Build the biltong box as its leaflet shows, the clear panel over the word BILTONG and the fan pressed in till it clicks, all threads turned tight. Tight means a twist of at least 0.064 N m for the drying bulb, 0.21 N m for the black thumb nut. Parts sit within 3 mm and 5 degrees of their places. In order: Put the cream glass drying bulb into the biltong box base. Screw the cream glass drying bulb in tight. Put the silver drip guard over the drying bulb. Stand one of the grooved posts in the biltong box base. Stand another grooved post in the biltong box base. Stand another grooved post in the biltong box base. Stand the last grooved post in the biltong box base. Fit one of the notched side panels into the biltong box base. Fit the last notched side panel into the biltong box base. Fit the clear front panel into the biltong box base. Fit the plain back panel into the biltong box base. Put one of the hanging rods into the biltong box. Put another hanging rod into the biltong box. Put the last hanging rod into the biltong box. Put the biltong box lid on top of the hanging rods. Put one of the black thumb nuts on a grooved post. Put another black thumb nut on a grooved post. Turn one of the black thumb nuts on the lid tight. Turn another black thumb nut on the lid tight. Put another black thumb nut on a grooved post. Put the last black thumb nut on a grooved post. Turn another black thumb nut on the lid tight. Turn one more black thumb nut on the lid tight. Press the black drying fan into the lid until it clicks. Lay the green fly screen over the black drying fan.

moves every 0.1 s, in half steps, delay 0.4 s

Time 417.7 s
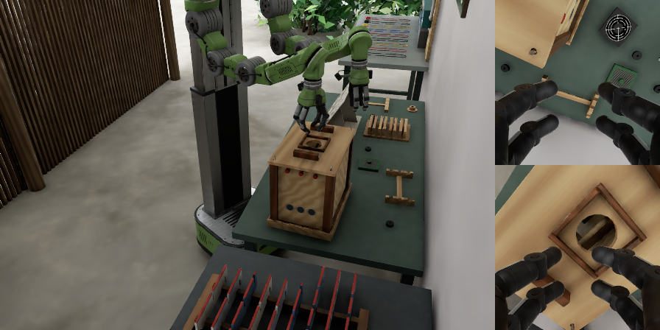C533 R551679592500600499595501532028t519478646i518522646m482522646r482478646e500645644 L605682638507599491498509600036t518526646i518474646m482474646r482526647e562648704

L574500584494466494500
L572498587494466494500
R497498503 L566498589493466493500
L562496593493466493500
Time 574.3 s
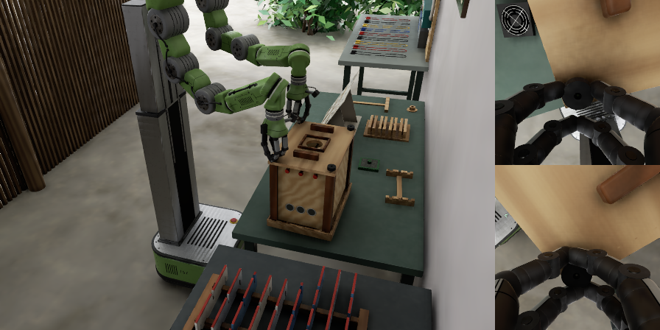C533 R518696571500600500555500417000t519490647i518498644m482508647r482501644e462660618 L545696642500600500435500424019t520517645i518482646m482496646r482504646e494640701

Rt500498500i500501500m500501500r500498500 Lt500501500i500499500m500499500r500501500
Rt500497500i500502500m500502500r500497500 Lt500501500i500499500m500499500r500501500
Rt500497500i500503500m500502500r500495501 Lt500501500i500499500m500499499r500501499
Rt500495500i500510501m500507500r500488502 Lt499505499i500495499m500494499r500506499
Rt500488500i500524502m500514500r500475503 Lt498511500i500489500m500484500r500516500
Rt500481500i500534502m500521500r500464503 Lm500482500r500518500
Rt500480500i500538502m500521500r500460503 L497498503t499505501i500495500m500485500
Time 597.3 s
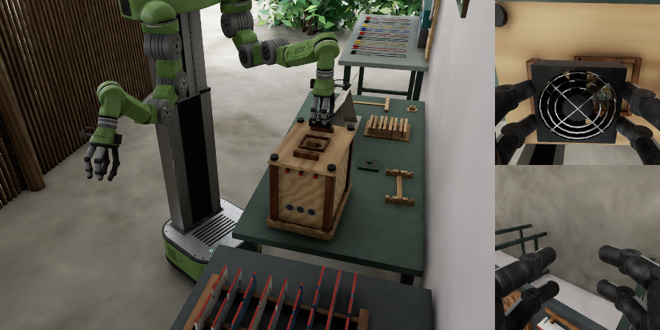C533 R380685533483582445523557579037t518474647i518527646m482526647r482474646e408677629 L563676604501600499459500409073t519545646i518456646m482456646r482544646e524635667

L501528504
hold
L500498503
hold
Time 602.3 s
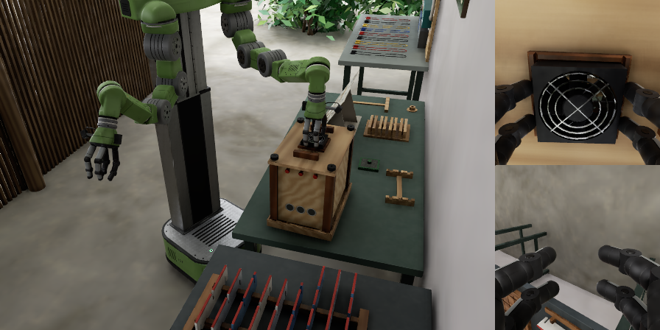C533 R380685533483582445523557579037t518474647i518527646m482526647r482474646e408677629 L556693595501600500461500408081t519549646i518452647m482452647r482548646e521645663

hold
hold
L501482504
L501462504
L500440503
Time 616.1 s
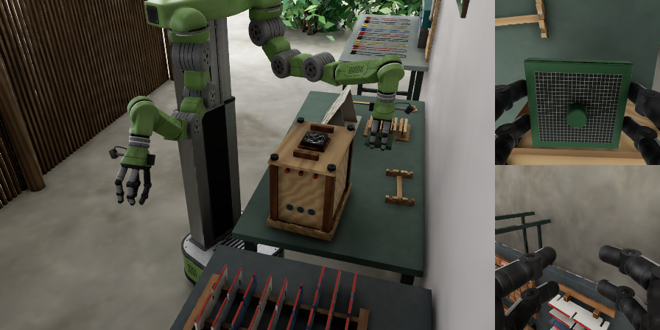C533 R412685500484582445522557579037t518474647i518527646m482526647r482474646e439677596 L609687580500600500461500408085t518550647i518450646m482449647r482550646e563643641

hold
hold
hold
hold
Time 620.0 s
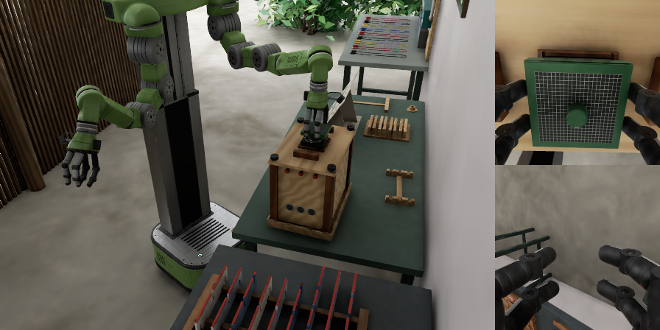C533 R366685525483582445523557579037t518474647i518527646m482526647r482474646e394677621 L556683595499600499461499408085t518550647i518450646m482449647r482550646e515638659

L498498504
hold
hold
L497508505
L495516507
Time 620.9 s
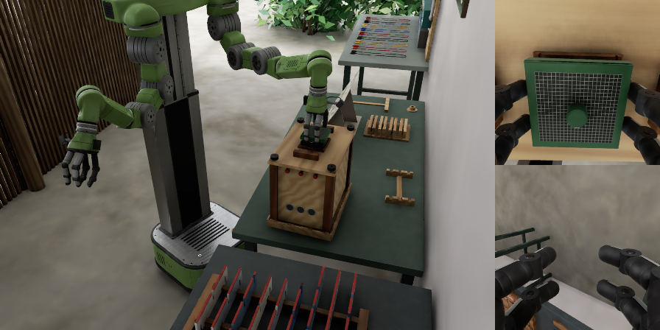C533 R366685525483582445523557579037t518474647i518527646m482526647r482474646e394677621 L556688595500600499461499408085t518550647i518450646m482449647r482550646e515641659

hold
hold
L500502503
L500500503t500493500i500512500m500512500r500487499
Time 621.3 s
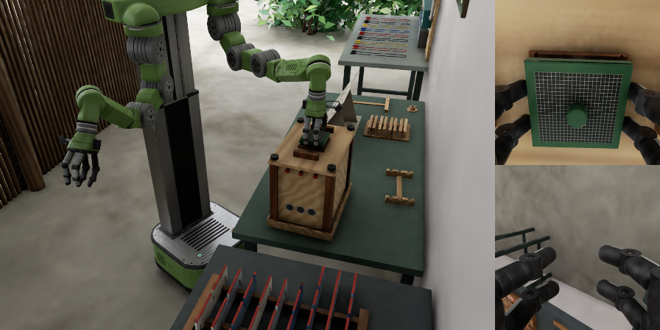C533 R366685525483582445523557579037t518474647i518527646m482526647r482474646e394677621 L556692595500600499461499408085t518550647i518450647m482449647r482550646e514644659

Lt500498500i500504500m500504500r500496500
Lt500501500i500499500m500499500r500501500
Lt500501500i500499500m500499500r500501500
Lt500502500i500498500m500498500r500502500
Lt500503500i500498500m500498500r500502500
Lt500506500i500495500m500494500r500506500
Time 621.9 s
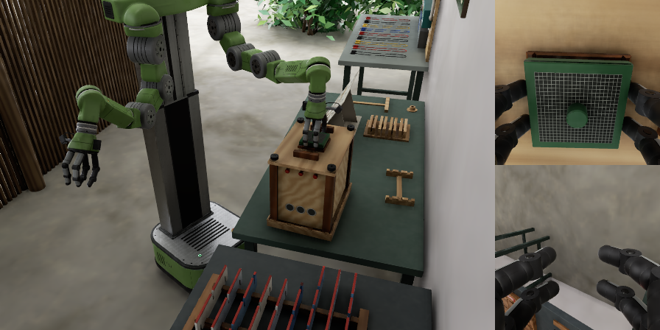C533 R366685525483582445523557579037t518474647i518527646m482526647r482474646e394677621 L556693595500600499461499408088t518551647i518448646m482448646r482551646e514645659

Lt500506500i500494500m500494500r500507500
hold
Lm500498500
hold
hold
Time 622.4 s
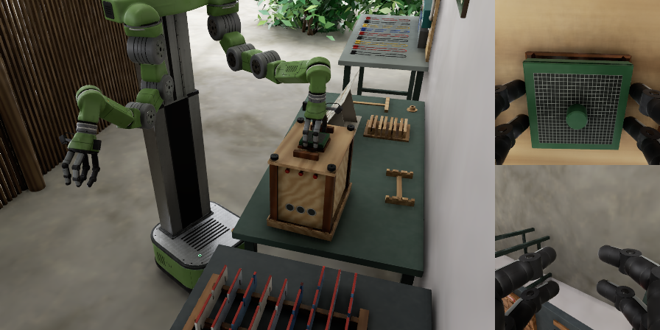C533 R366685525483582445523557579037t518474647i518527646m482526647r482474646e394677621 L556693595500600499461499408095t518556647i518445646m482444646r482555646e514645660

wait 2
L501474504
L501448504
L500420503
L498406504t500502500i500498500m500499500r500502500
L498396504t500507500i500493500m500493500r500507500
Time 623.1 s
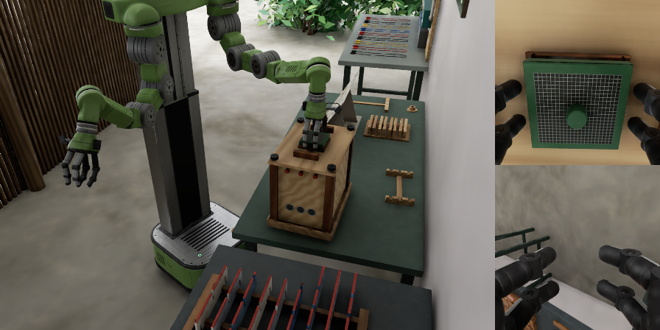C533 R366685525483582445523557579037t518474647i518527646m482526647r482474646e394677621 L556693595500600499461499408102t518559647i518441646m482441646r482559646e514645660

L498400504t500513500i500487500m500488500r500513500
L498420504i500487500m500487500r500513500
L499442506t500508500
L499470506
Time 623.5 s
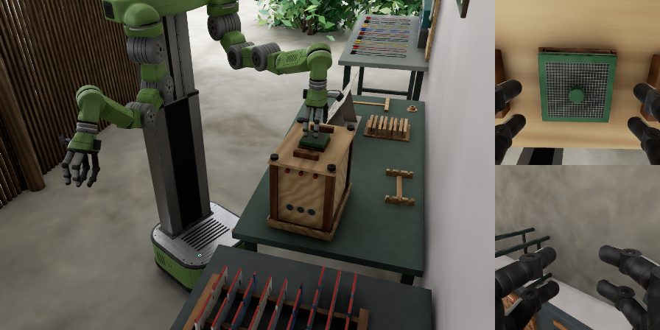C533 R366685525483582445523557579037t518474647i518527646m482526647r482474646e394677621 L556679595500600499461499408102t518559647i518441646m482441646r482559646e515635659

Lt500502500
hold
hold
hold
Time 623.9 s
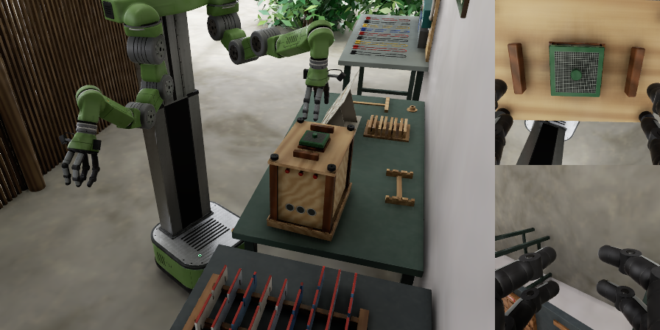C533 R366685525483582445523557579037t518474647i518527646m482526647r482474646e394677621 L555663595500600499460499408126t518572647i518427646m482427646r482573646e515622658

hold
hold
hold
hold
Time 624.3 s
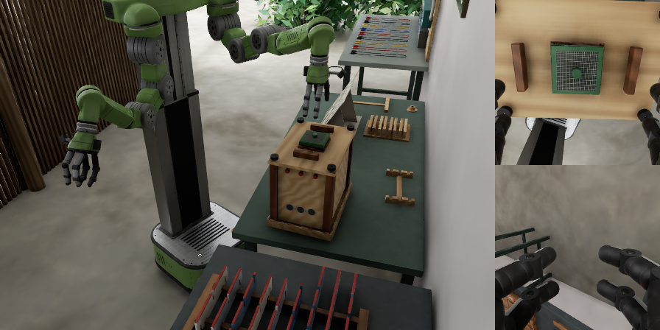C533 R366685525483582445523557579037t518474647i518527646m482526647r482474646e394677621 L556661595500600499461499408126t518574647i518426646m482426646r482574646e515620658

hold
hold
hold
hold
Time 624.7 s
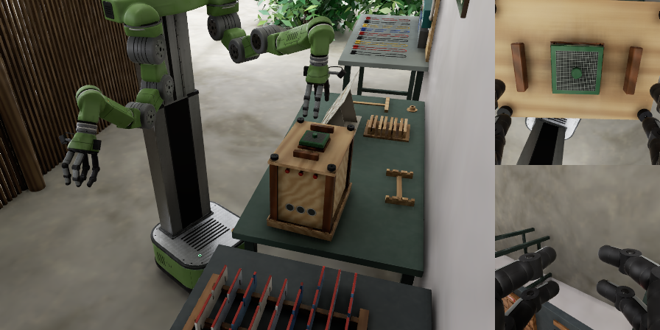C533 R366685525483582445523557579037t518474647i518527646m482526647r482474646e394677621 L556661595500600499461499408126t518574647i518426646m482426646r482574646e515620658

done
